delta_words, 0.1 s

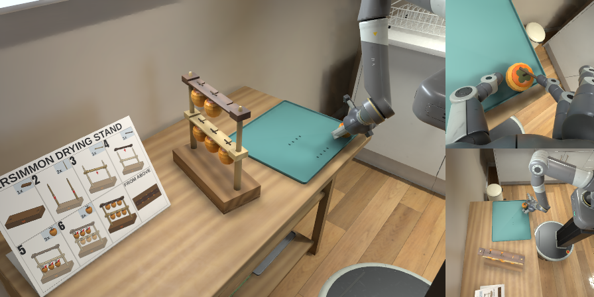R 486 780 1214, -1 73 68, 89 -31 34, 69, tips 0 -47 176, 30 117 163, 0 45 178, -30 116 164. Camera 1622, 0 58 81, 100 -1 0

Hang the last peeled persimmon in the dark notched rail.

R near 1 tipaway 2 cw 2 tipleft 1 open 1t500499500i500507494m500500500r500508494
